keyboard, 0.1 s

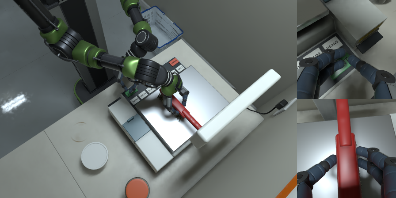R 153 806 309, 37 81 -46, -78 0 -63, 30, tips 0 -23 145, 12 24 146, -12 24 146. L -65 878 423, -4 77 -63, -100 0 7, 4, tips 0 11 145, 12 -10 147, -12 -10 147. Camera 984, 3 92 39, 100 -3 0

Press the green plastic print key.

R> x14 L> f4
